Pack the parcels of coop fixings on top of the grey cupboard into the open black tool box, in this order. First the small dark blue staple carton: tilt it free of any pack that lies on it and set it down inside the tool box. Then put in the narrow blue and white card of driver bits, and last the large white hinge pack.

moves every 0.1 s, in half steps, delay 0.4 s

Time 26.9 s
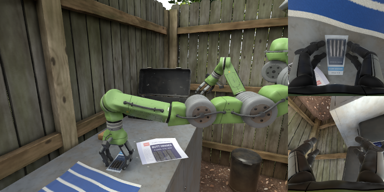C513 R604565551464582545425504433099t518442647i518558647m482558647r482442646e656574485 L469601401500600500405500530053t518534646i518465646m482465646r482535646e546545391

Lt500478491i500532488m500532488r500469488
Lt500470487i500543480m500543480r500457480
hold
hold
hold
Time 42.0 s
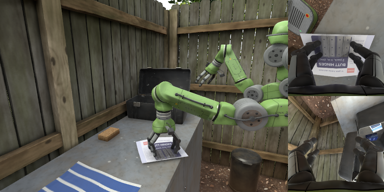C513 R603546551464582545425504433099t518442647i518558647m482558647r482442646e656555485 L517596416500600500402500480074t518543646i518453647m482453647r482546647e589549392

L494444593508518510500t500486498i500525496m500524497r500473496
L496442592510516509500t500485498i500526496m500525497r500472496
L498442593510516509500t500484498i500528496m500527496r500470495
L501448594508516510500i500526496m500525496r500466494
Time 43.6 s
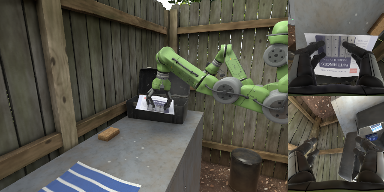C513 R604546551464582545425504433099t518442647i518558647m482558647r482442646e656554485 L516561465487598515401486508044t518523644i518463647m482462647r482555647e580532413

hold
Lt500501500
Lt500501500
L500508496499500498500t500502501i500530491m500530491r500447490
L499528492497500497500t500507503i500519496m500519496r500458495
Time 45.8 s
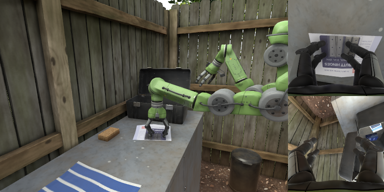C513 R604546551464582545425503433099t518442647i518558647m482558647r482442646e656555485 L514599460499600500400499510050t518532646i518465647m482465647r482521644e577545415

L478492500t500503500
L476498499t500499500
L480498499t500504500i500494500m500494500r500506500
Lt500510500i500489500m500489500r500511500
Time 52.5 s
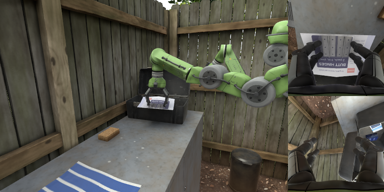C513 R604546551464582545425504433099t518442647i518558647m482558647r482442646e656554485 L516563483497600506402496522074t518544647i518455647m482455647r482547647e573520429

L550496581509512505500
L541498565509508505500
L528498545508506503500
L515498522
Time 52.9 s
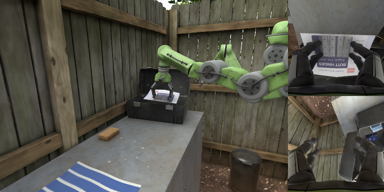C513 R604546551464582545425504433099t518442647i518558647m482558647r482442646e656555485 L526558506495599513406491532074t518544647i518455647m482455647r482547647e577516439

hold
hold
hold
hold
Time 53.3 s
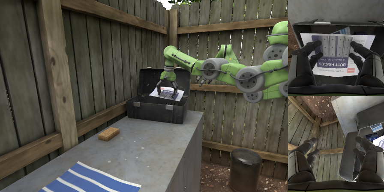C513 R604546551464582545425503433099t518442647i518558647m482558647r482442646e656555485 L535558521493598517408487537074t518544647i518455647m482455647r482547647e581514446

hold
L502496495
hold
hold
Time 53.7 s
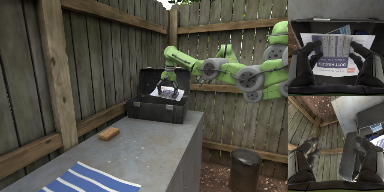C513 R604546551464582545425504433099t518442647i518558647m482558647r482442646e656555485 L535558522493598518408486538074t518544647i518455647m482455647r482547647e581514447

hold
L502518495
L502542495
L502570495
L501580497
L500590496
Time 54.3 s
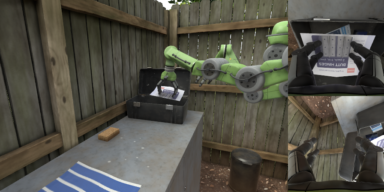C513 R604546551464582545425503433099t518442647i518558647m482558647r482442646e656555485 L535558522493598518408486538074t518544647i518455647m482455647r482547647e581514447

L501586497
L502578495
L502566495
L500550496
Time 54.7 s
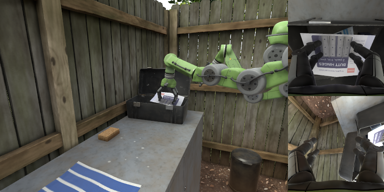C513 R604546551464582545425503433099t518442647i518558647m482558647r482442646e656555485 L535571521493598518408487538074t518544647i518455647m482455647r482547647e581522446

L501534497
L501514497
L503504497t500478497i500539491m500539491r500459491
Lt500486499i500528496m500528496r500470496
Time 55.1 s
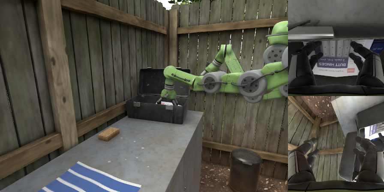C513 R604546551464582545425503433099t518442647i518558647m482558647r482442646e656555485 L535587522493598518408487538074t518544647i518455647m482455647r482547647e582530445

Lt500502500i500506500m500505500r500493500
Lt500512500i500489500m500489500r500509500
Lt500514499i500486499m500486499r500512499
Li500485499m500486499
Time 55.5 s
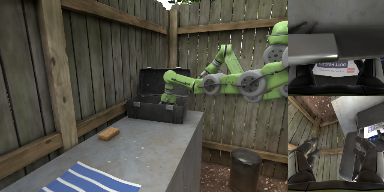C513 R604546551464582545425503433099t518442647i518558647m482558647r482442646e656555485 L535593522493598518408486538074t518544647i518455647m482455647r482547647e582532445

Li500494499m500494499r500506499
Lt500501500
hold
Lt500499500
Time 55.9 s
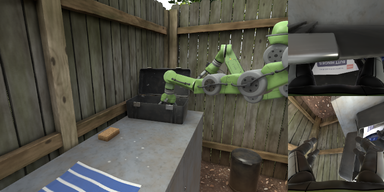C513 R604546551464582545425503433099t518442647i518558647m482558647r482442646e656555485 L535593522493598519408486538091t518554647i518448647m482447647r482553647e582532445

hold
hold
hold
hold
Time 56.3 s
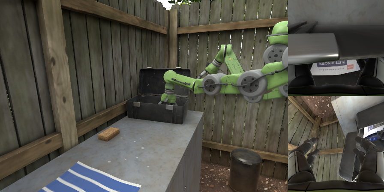C513 R604546551464582545425503433099t518442647i518558647m482558647r482442646e656555485 L535593522493598518408486538100t518558646i518442646m482442647r482558646e582532445

L500474496
L500448496
L501420497
L503404497
L503392497
L501392491
Re498502501 L498398473500500500500e497452493
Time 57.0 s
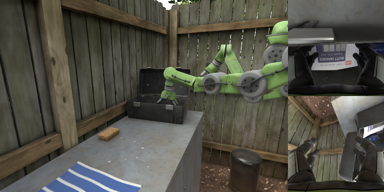C513 R604546551464582544425503433099t518442647i518558647m482558647r482442646e656555485 L535587521493598519408486538100t518558646i518442646m482442647r482558646e582531445

L495410448501500502500
L494442419501500504500
L490470399503500503500
L490486392503500503500
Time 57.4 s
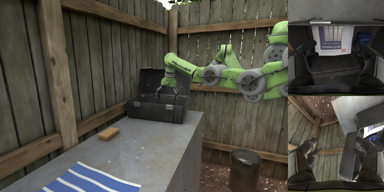C513 R604546551464582545425503433099t518442647i518558647m482558647r482442646e656555485 L535568521493598519408486537100t518558646i518442646m482442647r482558646e581522446

L489492397503500503500
L493496417
L493496440498500501500
L496498469
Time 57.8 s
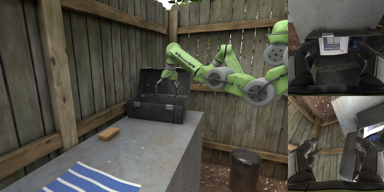C513 R604546551464582544426503433099t518442647i518558647m482558647r482442646e656555485 L533554504490597522409482537100t518558646i518442646m482441647r482558646e582524436

L499500487
hold
L501500497500500500500
hold
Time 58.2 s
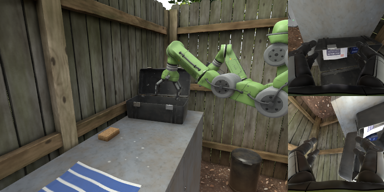C513 R604546551464582544425503433099t518442647i518558647m482558647r482442646e656555485 L531553489488596524409479536100t518558646i518442646m482441647r482558646e584530425

hold
hold
hold
hold
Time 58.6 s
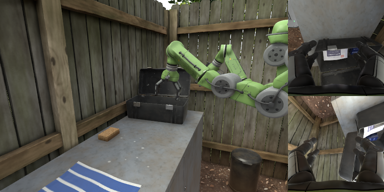C513 R604546551464582544425503433099t518442647i518558647m482558647r482442646e656555485 L531553489488596524409480537100t518558646i518442646m482441647r482558646e584530424

hold
hold
hold
hold
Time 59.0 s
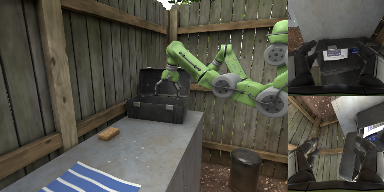C513 R604546551464582545425504433099t518442647i518558647m482558647r482442646e656555485 L531553489488596524409480537100t518558646i518442646m482441647r482558646e584530424

hold
hold
hold
hold
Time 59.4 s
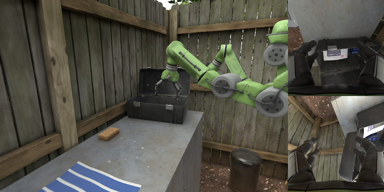C513 R604546551464582545425503433099t518442647i518558647m482558647r482442646e656555485 L531553489488596523409480537100t518558646i518442646m482441647r482558646e584530424

done
